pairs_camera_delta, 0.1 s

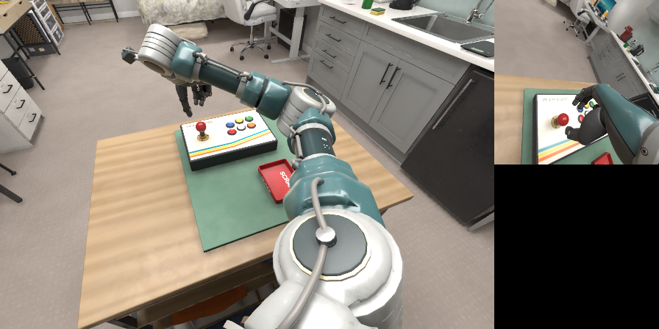R -157 -171 659, 0 68 73, 28 -70 65, 45, tips 15 17 124, 24 77 125, 6 77 125, -10 40 66, -21 39 60. Head -56 47. Camera 557, 0 -68 -74

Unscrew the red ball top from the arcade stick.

position x=+1 y=-2 z=+7 rotation rx=+0.4 ry=+1.4 rz=+1.6 grip=+1 thumb thumb_x=+0 thumb_y=+0 thumb_z=+0 index index_x=+0 index_y=+0 index_z=+0 middle middle_x=+0 middle_y=+0 middle_z=+0 ring ring_x=+0 ring_y=+0 ring_z=+1 little little_x=+0 little_y=+1 little_z=+0
